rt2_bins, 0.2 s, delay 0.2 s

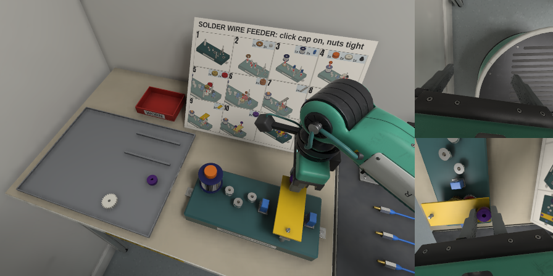R 526 -299 970, 0 0 -100, 100 -2 0, 26. L 185 246 433, 16 -1 -99, -20 -98 -2, 110. Camera 261 -185 1434, 58 16 -80, 22 -97 -3

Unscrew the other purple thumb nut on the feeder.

0 128 128 128 128 128 215 255 128 128 128 128 128 128 0
